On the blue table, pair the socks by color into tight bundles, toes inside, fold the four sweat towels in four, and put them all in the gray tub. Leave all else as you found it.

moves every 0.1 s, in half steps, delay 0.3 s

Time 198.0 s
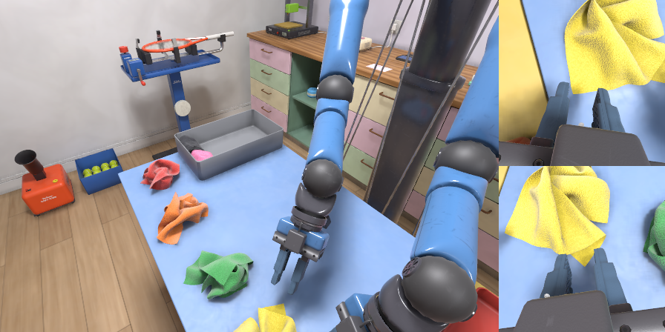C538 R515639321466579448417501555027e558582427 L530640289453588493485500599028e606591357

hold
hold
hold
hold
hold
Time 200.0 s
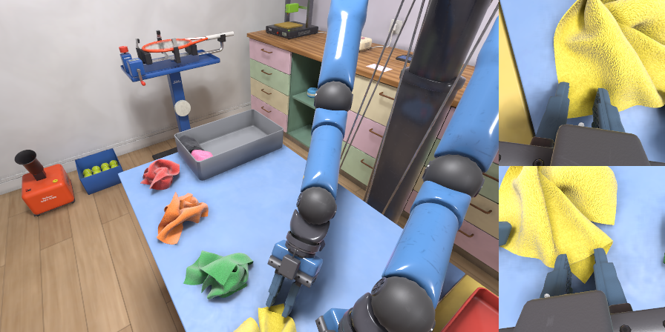C538 R512649316465579449417500556027e555580419 L523650289453588493484500599028e602595355

R499502499 L499504501
R499502499 L497504500
R499502499 L497506500
R500502497 L497506500
R500502497 L497504500500500500497
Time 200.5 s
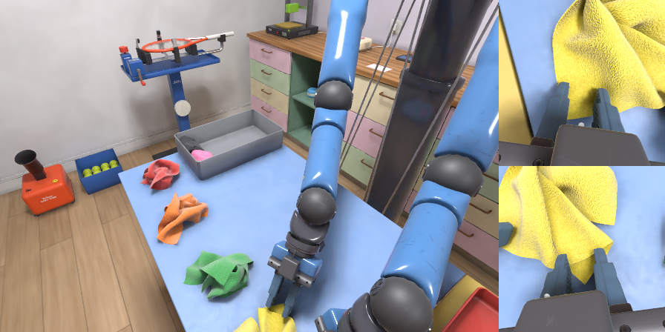C538 R512650316465579449417500556027e555579419 L523651289454588493484500599028e602595355

L497506500500500500496
R499502499 L497506500500500500508
hold
R499502499 L500508500
R499502499500500500494 L500508500501500499496
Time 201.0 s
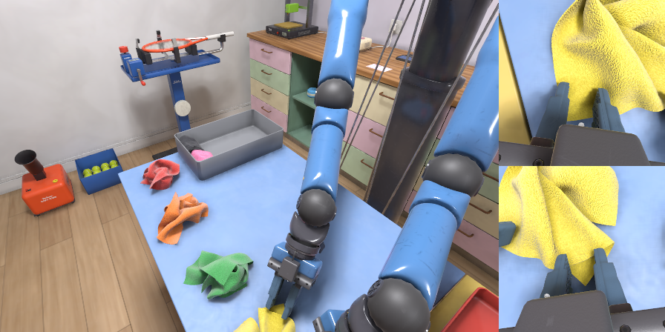C538 R512650315465579449417500556027e555577417 L522651289453588492484500599025e601594355

R497502497500502500500
R497502497500502500490 L500508500499500499491
hold
R500502500500498500487 L501510501500500500496
R500502500
